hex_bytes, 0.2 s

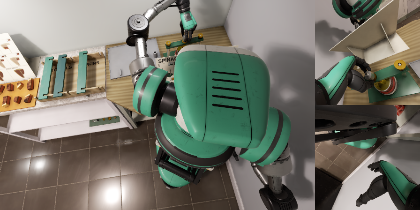R 350 994 108, 24 46 -86, -3 89 46, 96, tips 15 -12 123, 21 106 124, 4 106 125, -13 107 122, -28 104 102. L 106 733 750, 0 100 0, -39 1 92, 27, tips 16 -25 125, 24 -68 125, 6 -67 126, -10 -43 56, -22 -42 51. Base. Camera 1778, -7 91 40, 100 8 0

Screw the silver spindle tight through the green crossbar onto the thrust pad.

8008008008008008000008008008008008008008008008008008008008008008007FF8057FE7F680637E98C7F18497FF8007BB7FF8007C380180782081F7FB800827800800800
